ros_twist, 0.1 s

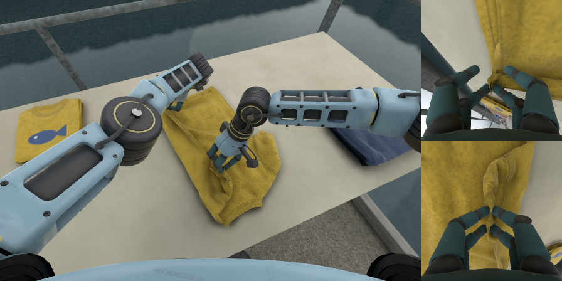R 382 -26 52, -15 31 -94, -47 81 34, 0, tips 19 -10 130, 19 6 132, -19 3 130, -19 -14 130. L 639 164 46, 21 59 -78, -88 -24 -42, 40, tips 19 28 131, 19 -28 131, -19 -8 130, -19 8 130. Base. Head 0 57. Camera 125 -1 580, 54 0 -84, 0 -100 0

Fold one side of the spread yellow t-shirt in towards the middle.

right_twist: {linear: {x: -0.046, y: 0.057, z: 0.071}, angular: {x: 0.14, y: -0.05, z: 0.00}}
right_gripper: {position: 0.000}
right_thumb: {thumb_x: 0.000, thumb_y: 0.000, thumb_z: 0.000}
right_index: {index_x: 0.000, index_y: 0.000, index_z: 0.000}
right_middle: {middle_x: 0.000, middle_y: 0.000, middle_z: 0.000}
right_ring: {ring_x: 0.000, ring_y: 0.000, ring_z: 0.000}
left_twist: {linear: {x: 0.000, y: 0.000, z: 0.000}, angular: {x: 0.00, y: 0.00, z: 0.00}}
left_gripper: {position: 0.040}
left_thumb: {thumb_x: 0.000, thumb_y: 0.000, thumb_z: 0.000}
left_index: {index_x: 0.000, index_y: 0.000, index_z: 0.000}
left_middle: {middle_x: 0.000, middle_y: 0.000, middle_z: 0.000}
left_ring: {ring_x: 0.000, ring_y: 0.000, ring_z: 0.000}
cmd_vel: {linear: {x: 0.000, y: 0.000}, angular: {z: 0.00}}
head: {pan: 0.00, tilt: 0.00}
